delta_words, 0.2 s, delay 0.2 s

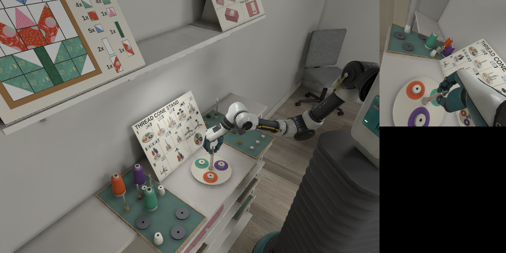R 117 806 872, -1 100 -1, -98 -1 -19, 6, tips 16 37 124, 24 57 125, 7 58 125, -10 42 56, -22 42 51. Base. Camera 941, 1 61 80, 100 -1 0

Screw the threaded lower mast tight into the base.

R left 1 up 1 cw 19 close 6t502526488i497488495m499486493r500500500l500500500 B500500500
